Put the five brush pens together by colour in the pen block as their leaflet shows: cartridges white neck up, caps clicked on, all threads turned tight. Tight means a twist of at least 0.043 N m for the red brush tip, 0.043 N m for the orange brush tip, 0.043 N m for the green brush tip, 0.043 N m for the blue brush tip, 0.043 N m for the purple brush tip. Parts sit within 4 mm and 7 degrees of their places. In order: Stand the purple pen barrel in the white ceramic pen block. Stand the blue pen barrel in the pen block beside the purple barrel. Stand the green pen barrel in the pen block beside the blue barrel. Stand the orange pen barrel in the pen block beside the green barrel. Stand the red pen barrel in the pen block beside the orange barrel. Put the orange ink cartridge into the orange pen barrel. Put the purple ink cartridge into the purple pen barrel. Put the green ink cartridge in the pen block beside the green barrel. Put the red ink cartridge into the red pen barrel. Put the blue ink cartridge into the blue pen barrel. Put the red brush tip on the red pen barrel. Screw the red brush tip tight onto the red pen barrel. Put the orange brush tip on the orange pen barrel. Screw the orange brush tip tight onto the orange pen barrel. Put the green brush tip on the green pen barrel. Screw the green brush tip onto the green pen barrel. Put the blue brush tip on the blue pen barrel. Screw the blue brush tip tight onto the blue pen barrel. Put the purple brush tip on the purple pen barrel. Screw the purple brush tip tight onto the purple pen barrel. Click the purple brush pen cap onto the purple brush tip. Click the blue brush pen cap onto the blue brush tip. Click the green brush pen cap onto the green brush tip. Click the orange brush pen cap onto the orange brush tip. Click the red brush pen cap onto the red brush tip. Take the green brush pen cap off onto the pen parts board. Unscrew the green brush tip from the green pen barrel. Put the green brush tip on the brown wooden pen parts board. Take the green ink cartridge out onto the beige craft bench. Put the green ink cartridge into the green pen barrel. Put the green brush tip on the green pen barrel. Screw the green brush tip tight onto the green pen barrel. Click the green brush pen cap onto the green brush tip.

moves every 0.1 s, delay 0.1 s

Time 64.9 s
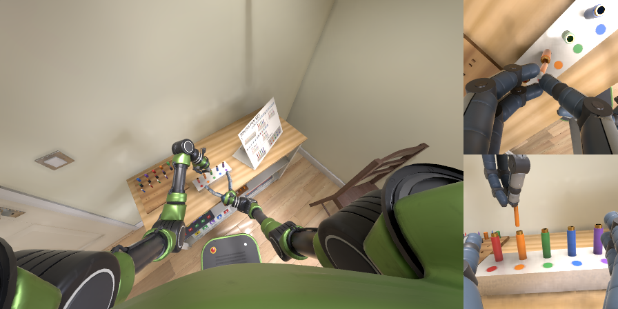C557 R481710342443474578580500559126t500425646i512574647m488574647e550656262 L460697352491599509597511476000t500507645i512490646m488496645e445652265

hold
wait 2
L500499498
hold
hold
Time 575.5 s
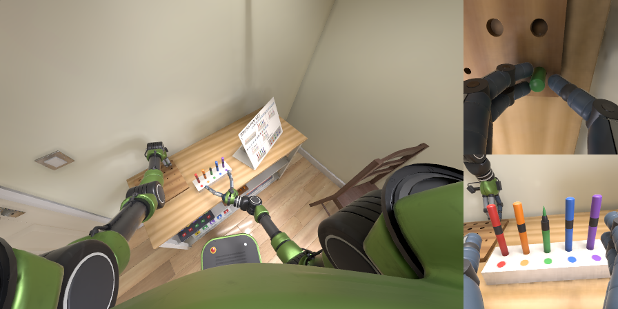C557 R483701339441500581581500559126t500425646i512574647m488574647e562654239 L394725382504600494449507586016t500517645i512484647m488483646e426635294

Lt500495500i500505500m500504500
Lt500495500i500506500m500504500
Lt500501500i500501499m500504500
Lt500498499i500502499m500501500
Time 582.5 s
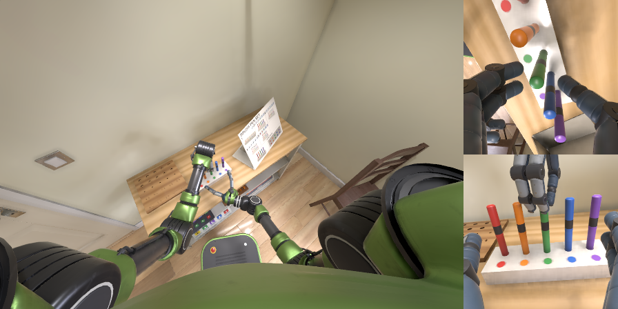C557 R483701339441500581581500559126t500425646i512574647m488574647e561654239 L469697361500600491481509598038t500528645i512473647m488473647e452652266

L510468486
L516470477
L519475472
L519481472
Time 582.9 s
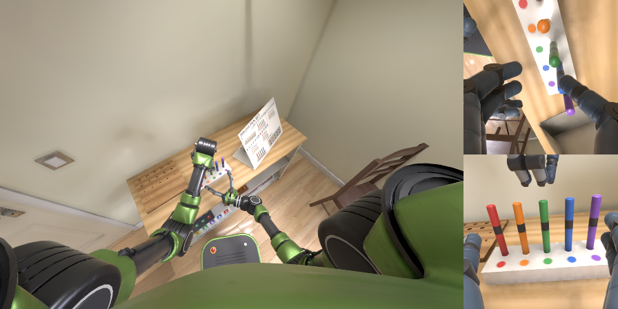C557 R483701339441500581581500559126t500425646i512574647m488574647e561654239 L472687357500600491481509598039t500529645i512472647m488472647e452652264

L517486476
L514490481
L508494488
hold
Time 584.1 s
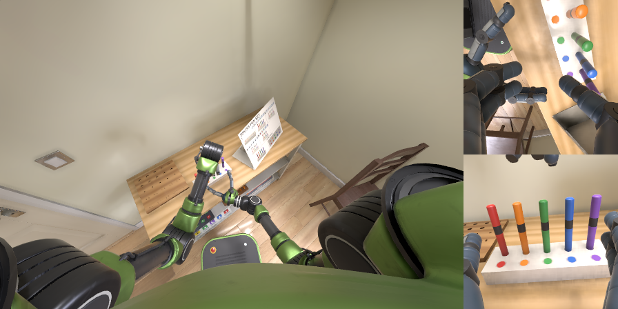C557 R483701339441500581581500559126t500425646i512574647m488574647e561655239 L479680347500600491481509598039t500529645i512472647m488472647e453653260

done
